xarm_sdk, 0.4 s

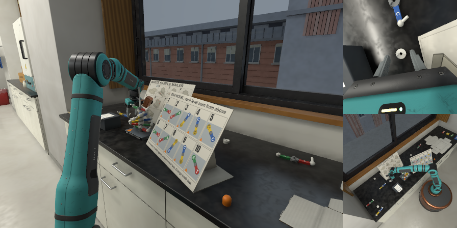R 586 629 851, -2 36 -93, 100 6 0, 54. Base. Camera 21 -566 1231, 58 76 -28, 79 -61 -1
arm.set_servo_cartesian([586.3, 629.5, 851.0, -180.0, -20.9, 93.2])
arm.set_gripper_position(417)
base.move(0.0, 0.0, 0.0)

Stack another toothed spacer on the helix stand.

arm.set_servo_cartesian([587.3, 629.5, 820.1, -179.9, -20.9, 92.6])
